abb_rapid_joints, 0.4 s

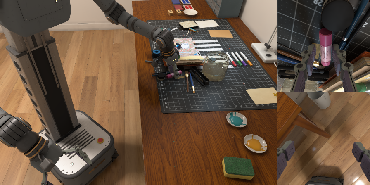R joints 3 21 100 36 -65 -169, 568 -251 96, 57 27 -77, -4 -93 -35, 106. L joints -5 36 96 19 -83 -105, 440 454 27, 15 28 -95, -94 34 -5, 32. Torso joints 736. Camera 928 -361 755, -49 54 -68, 74 67 0
T_ROB_R: MoveAbsJ [2.9,20.7,99.9,36.1,-65.5,-169.5], vmax, fine, tool0;
T_ROB_R: g_MoveTo 105.9;
T_ROB_L: MoveAbsJ [-4.6,36.3,96.0,19.3,-82.5,-105.0], vmax, fine, tool0;
T_ROB_L: g_MoveTo 32.1;
Set_torso [736.0];

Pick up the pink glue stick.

T_ROB_L: MoveAbsJ [-4.4,36.0,95.8,19.0,-82.6,-105.2], vmax, fine, tool0;
T_ROB_L: g_MoveTo 0.1;
